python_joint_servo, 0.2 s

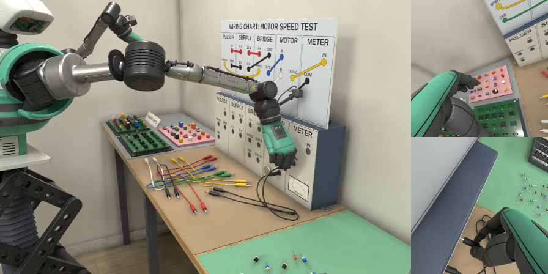R joints -58 119 34 53 101 -64 106, 525 -651 121, 33 23 -91, -36 -87 -35, 0, tips 15 36 125, 16 57 125, 7 45 63, -10 43 56, -22 42 51. L joints 91 9 -55 97 47 -115 65, 489 -39 353, 0 0 -100, -100 0 0, 96, tips 15 12 123, 21 -106 124, 4 -106 125, -13 -107 122, -28 -104 102. Torso joints 253. Base. Camera -292 -1152 510, 67 67 -31, 70 -71 -1
right.servo_j([-1.011, 2.069, 0.602, 0.921, 1.764, -1.125, 1.857])
right.gripper.move(0.000)
right.move_thumb(0.015, 0.036, 0.125)
right.move_index(0.016, 0.057, 0.125)
right.move_middle(0.007, 0.045, 0.063)
right.move_ring(-0.010, 0.043, 0.056)
right.move_little(-0.022, 0.042, 0.051)
left.servo_j([1.597, 0.163, -0.958, 1.699, 0.828, -2.000, 1.133])
left.gripper.move(0.096)
left.move_thumb(0.015, 0.012, 0.123)
left.move_index(0.021, -0.106, 0.124)
left.move_middle(0.004, -0.106, 0.125)
left.move_ring(-0.013, -0.107, 0.122)
left.move_little(-0.028, -0.104, 0.102)
torso.move(0.253)
base.move(0.000, 0.000, 0.000)

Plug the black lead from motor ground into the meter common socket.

right.servo_j([-0.971, 2.033, 0.580, 0.994, 1.705, -1.070, 1.913])
right.move_thumb(0.016, 0.047, 0.122)
right.move_index(0.018, 0.047, 0.123)
right.move_little(-0.021, 0.042, 0.051)
